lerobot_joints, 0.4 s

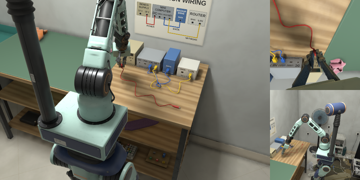R joints -8 41 3 110 37 6 -52, 592 139 87, 39 17 -91, -44 90 -1, 10. Torso joints 406. Base. Camera -594 -387 917, 74 27 -62, 36 -93 2
{"j1.pos": -8.4, "j2.pos": 41.2, "j3.pos": 3.4, "j4.pos": 109.7, "j5.pos": 36.8, "j6.pos": 6.0, "j7.pos": -51.6, "grip.pos": 8, "t1.pos": 406.1, "forward.pos": 0.0, "left.pos": 0.0, "turn_left.pos": 0.0}

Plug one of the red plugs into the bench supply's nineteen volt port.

{"j1.pos": -27.1, "j2.pos": 48.3, "j3.pos": -17.3, "j4.pos": 99.1, "j5.pos": 43.4, "j6.pos": 11.9, "j7.pos": -31.7, "grip.pos": 0, "t1.pos": 406.1, "forward.pos": -0.1, "left.pos": 0.0, "turn_left.pos": 0.0}
